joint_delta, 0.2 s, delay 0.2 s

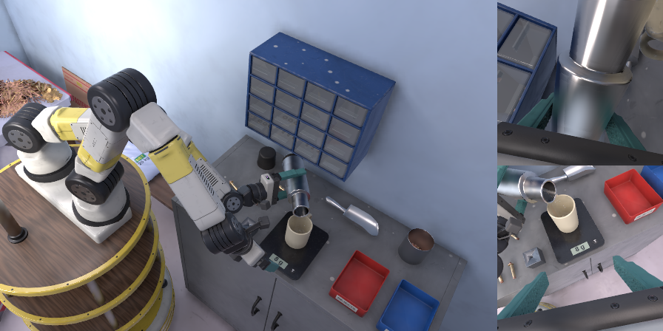R joints 70 13 -18 116 49 45 69, 239 -629 188, 49 -11 -87, -22 -98 0, 110. L joints -62 79 5 68 41 -59 65, 573 -560 134, 87 -49 -6, -11 -9 -99, 74. Camera -236 -893 1152, 55 38 -75, 61 -79 5

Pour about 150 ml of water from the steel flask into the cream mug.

L500499500501500499499490
